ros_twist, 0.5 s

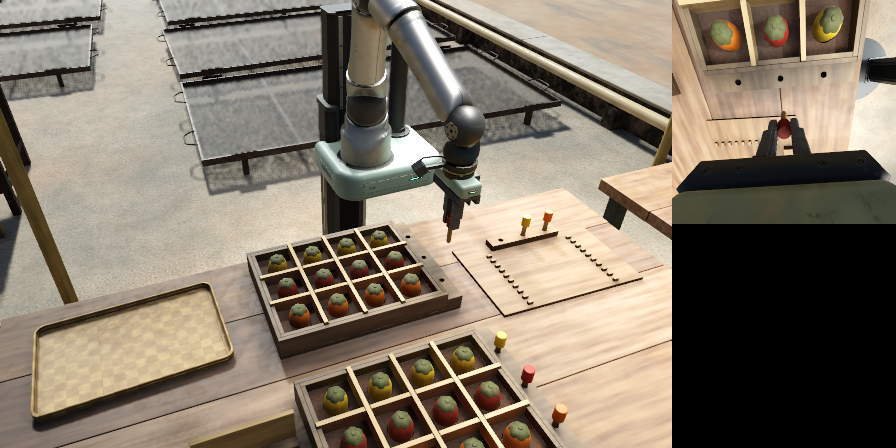R 508 -5 120, 0 0 -100, -100 2 0, 18. Base. Camera 1298 -570 802, -75 29 -59, 36 93 -1

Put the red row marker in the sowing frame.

twist: {linear: {x: 0.001, y: -0.106, z: 0.005}, angular: {x: 0.00, y: 0.00, z: 0.00}}
gripper: {position: 0.012}
cmd_vel: {linear: {x: 0.000, y: 0.000}, angular: {z: 0.000}}
